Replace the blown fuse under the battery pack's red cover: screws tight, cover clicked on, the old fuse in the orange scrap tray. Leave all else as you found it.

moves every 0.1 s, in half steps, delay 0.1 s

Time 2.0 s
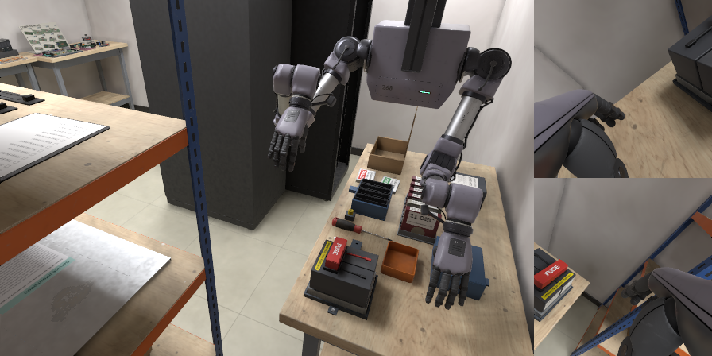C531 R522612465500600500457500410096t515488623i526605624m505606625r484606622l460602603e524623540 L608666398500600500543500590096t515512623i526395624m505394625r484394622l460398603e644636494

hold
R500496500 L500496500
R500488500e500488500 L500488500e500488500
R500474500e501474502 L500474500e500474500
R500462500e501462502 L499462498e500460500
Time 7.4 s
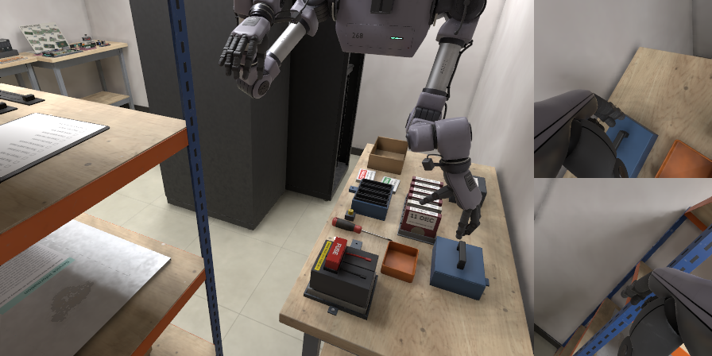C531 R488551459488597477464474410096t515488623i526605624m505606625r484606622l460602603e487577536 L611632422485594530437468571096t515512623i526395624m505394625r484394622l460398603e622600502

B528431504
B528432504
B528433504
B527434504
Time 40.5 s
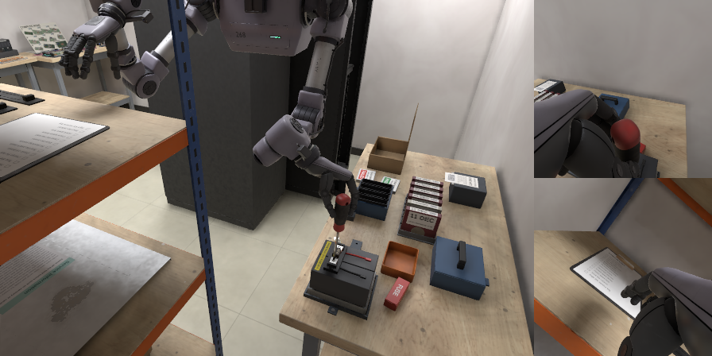C531 R399551459488597477467474409096t515488623i526605624m505606625r484606622l460602603e395577535 L545618410517586452405502469025t515474624i522434625m505435625r488457556l472460551e533600504

L510486505502574499500
L513486500500608500500
L513490496498620501500
L513492494498626501500
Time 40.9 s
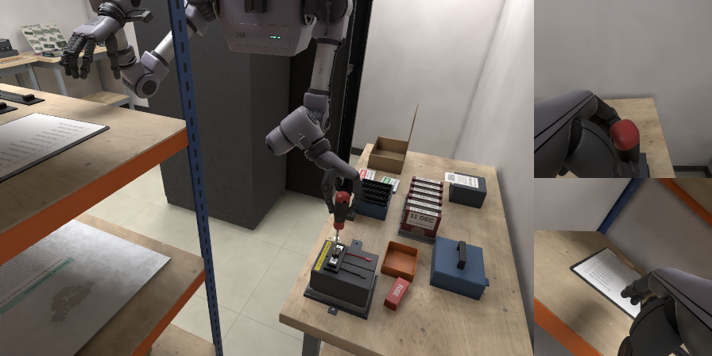C531 R399551459489597477467475409096t515488623i526605624m505606625r484606622l460602603e395577535 L545616410490587451403502523025t515474624i522434625m505435625r488457556l472460551e540603512

L508492493498624501500
L504492492498622501500
L502492493500616500500
L502494493501606502500
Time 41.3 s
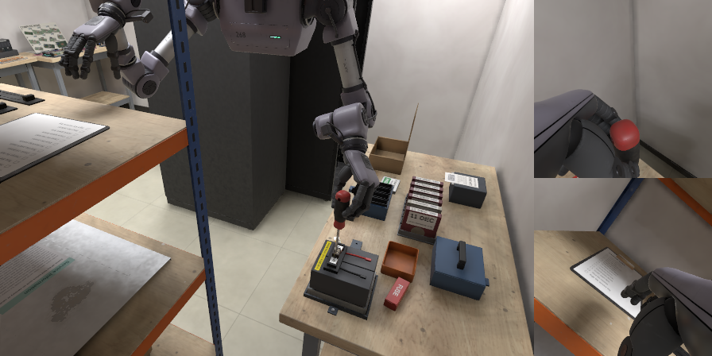C531 R399551459489597477467475409096t515488623i526605624m505606625r484606622l460602603e395577535 L545616410457587475454502589025t515474624i522434625m505435625r488457556l472460551e579600518

L500496494503598501500
L502496493503592501500
L501494489501588502500
L503494489501590502500
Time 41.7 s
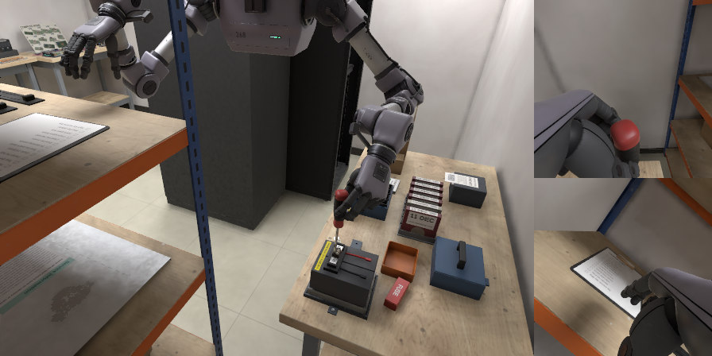C531 R399551459489597477467474409096t515488623i526605624m505606625r484606622l460602603e395577535 L545615410452587510521501598025t515474624i522434625m505435625r488457556l472460551e607580506

L499494490503600501500
L493494492503612501500
L489492493501618502500
L486492496501618502500
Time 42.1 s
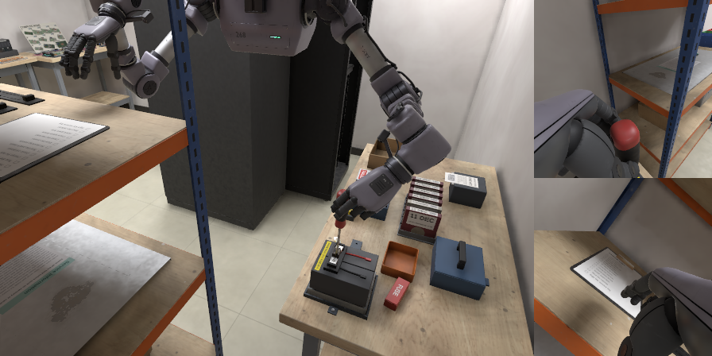C531 R399551459489597477467474409096t515488623i526605624m505606625r484606622l460602603e395577535 L546615409470587540581501559025t515474624i522434625m505435625r488457556l472460551e597577486

L487490500503582501500
L492492502503538501500
hold
hold
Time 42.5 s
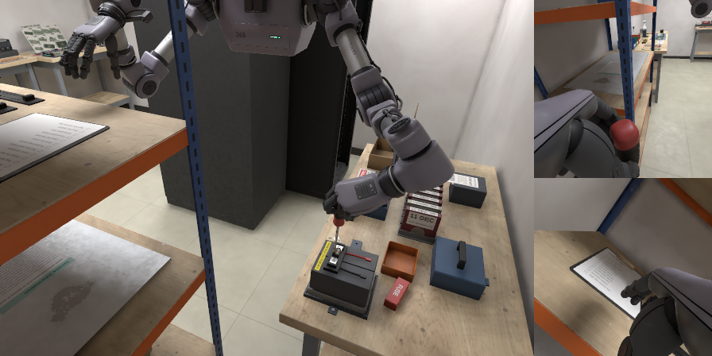C531 R399551459489597477467474409096t515488623i526605624m505606625r484606622l460602603e395577535 L545614410491586549599502515025t515474624i522434625m505435625r488457556l472460551e575574467

hold
hold
hold
L499512498
L500524500
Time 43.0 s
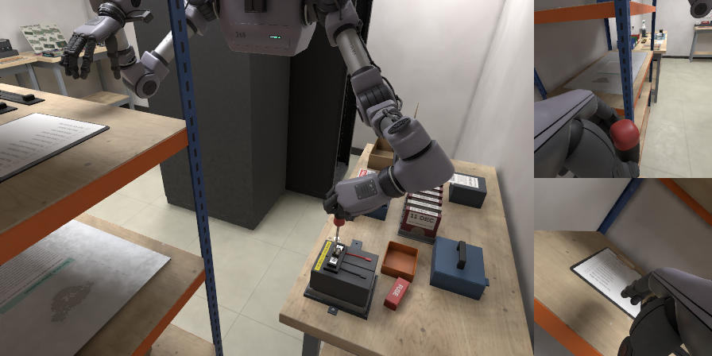C531 R399551459489597477467474409096t515488623i526605624m505606625r484606622l460602603e395577535 L545614410491586550599502515025t515474624i522434625m505435625r488457556l472460551e574574467

L498526501
L502518499499492498500
L506510498499452498500
L511510503499408498500
